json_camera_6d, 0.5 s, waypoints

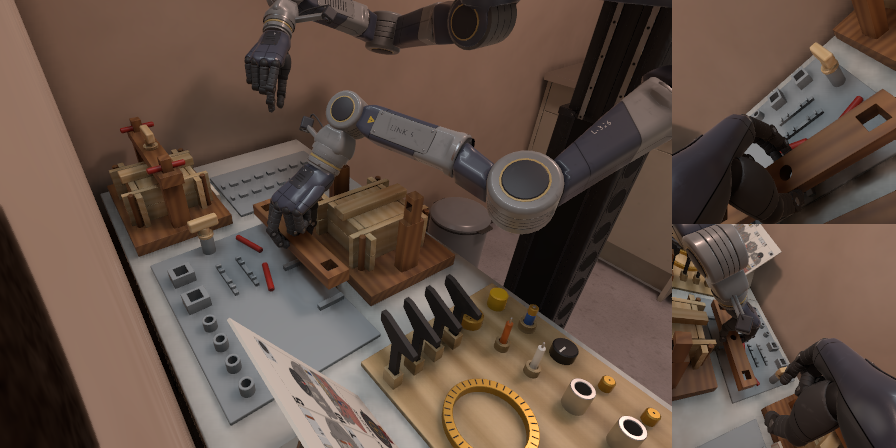R -123 -246 855, -5 91 41, -21 40 -89, 21, tips 15 22 124, 15 72 125, 6 43 74, -10 40 66, -22 39 60. L -76 20 775, 0 84 54, 82 -31 48, 37, tips 15 -19 124, 24 -71 126, 7 -71 125, -9 -40 61, -21 -39 55. Base. Camera 549, 0 -81 -59
{"right": {"position": [-0.123, -0.246, 0.855], "rotation": [0.977, 0.128, -0.173, -0.210, 0.397, -0.893], "gripper": 0.021, "thumb": [0.015, 0.022, 0.124], "index": [0.015, 0.072, 0.125], "middle": [0.006, 0.043, 0.074], "ring": [-0.010, 0.040, 0.066], "little": [-0.022, 0.039, 0.060]}, "left": {"position": [-0.076, 0.020, 0.775], "rotation": [-0.574, -0.443, 0.689, 0.819, -0.314, 0.480], "gripper": 0.037, "thumb": [0.015, -0.019, 0.124], "index": [0.024, -0.071, 0.126], "middle": [0.007, -0.071, 0.125], "ring": [-0.009, -0.040, 0.061], "little": [-0.021, -0.039, 0.055]}, "base": [0.000, 0.000, 0.000]}

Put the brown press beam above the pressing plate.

{"right": {"position": [-0.122, -0.246, 0.855], "rotation": [0.977, 0.128, -0.172, -0.210, 0.397, -0.893], "gripper": 0.021, "thumb": [0.015, 0.022, 0.124], "index": [0.016, 0.072, 0.126], "middle": [0.006, 0.043, 0.074], "ring": [-0.010, 0.040, 0.066], "little": [-0.022, 0.039, 0.060]}, "left": {"position": [-0.018, -0.075, 0.730], "rotation": [-0.563, -0.498, 0.660, 0.824, -0.276, 0.495], "gripper": 0.022, "thumb": [0.017, -0.040, 0.119], "index": [0.023, -0.061, 0.123], "middle": [0.006, -0.060, 0.122], "ring": [-0.009, -0.041, 0.057], "little": [-0.021, -0.040, 0.052]}, "base": [0.000, 0.000, 0.000]}
